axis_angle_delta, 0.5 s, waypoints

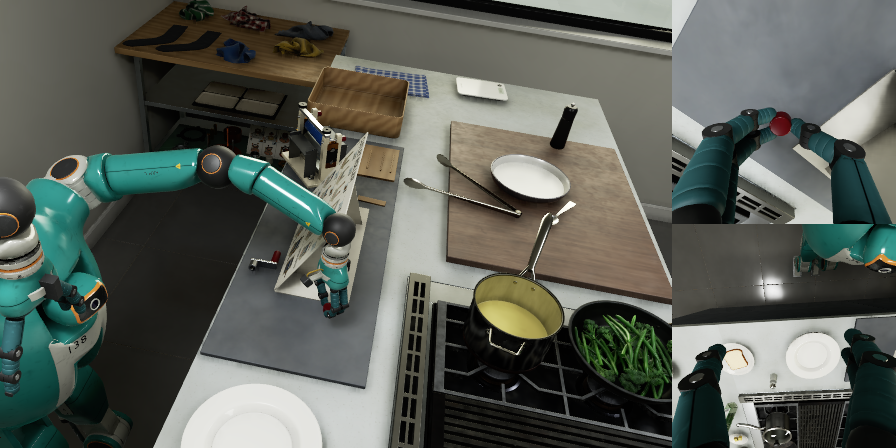R 277 -265 406, 0 0 -100, 0 100 0, 126, tips 0 -75 146, 12 74 147, -12 74 147. L 619 226 73, -1 1 -100, -67 74 1, 12, tips 0 14 144, 12 -16 146, -12 -14 145. Base. Camera 707 -726 1078, -8 78 -62, 98 18 10

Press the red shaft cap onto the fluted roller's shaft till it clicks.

right position: 0.0 0.0 -0.1
left position: 0.1 0.1 19.0; rotation: -0.77 -0.16 0.61 28.5; gripper: 0.0; thumb: 0.0 -1.7 -0.8; index: 0.0 1.5 -0.6; middle: 0.0 1.6 -0.7
base: 0.0 0.0 0.0
